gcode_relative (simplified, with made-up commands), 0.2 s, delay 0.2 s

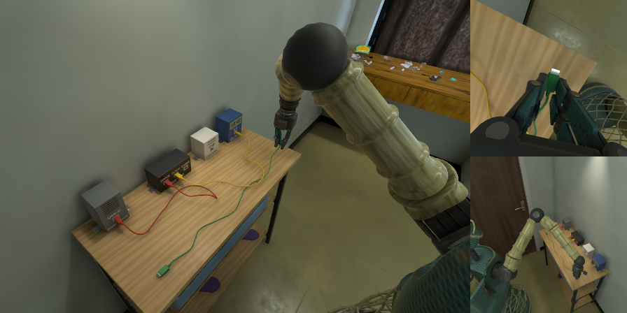R 301 -748 872, -1 1 -100, -79 62 1, 16. Base. Camera 668 58 1511, -15 -74 -65, -99 16 5

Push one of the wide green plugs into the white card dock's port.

G91 G1 X23.0 Y-10.5 Z9.0 A-0.2 B-0.5 C8.2 S0.3
